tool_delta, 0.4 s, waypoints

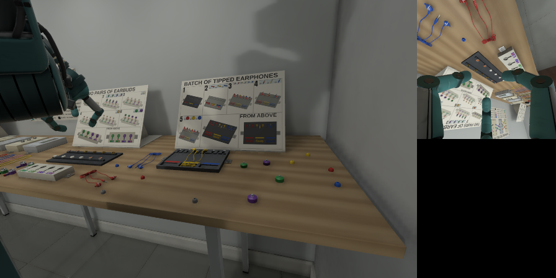R -402 78 546, -31 86 40, -95 -28 -13, 64, tips 0 -40 147, 35 20 147, -35 20 147. Base. Camera 255, -3 30 95, 100 10 0

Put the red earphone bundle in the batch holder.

R495487499502499503499t500500500i500500500m500500500 B500500506
